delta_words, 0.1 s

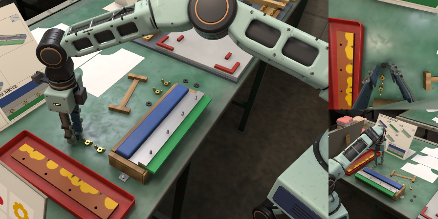R -221 671 576, 0 100 -1, 16 1 99, 34. Base. Camera 1520, 4 70 71, 100 -5 0

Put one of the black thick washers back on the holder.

R down 7 B500500500
